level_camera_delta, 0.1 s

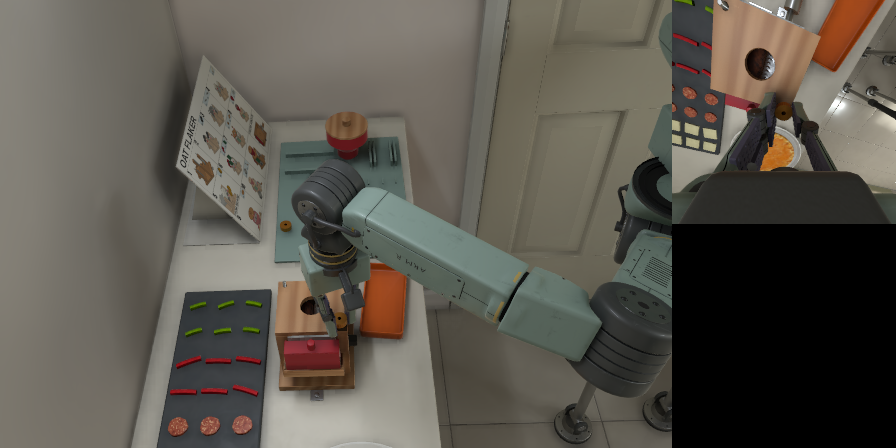R -38 815 586, 0 100 1, 94 0 33, 20. Camera 1728, -4 73 69, 100 5 0

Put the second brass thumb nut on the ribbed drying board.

R499500498499462500480
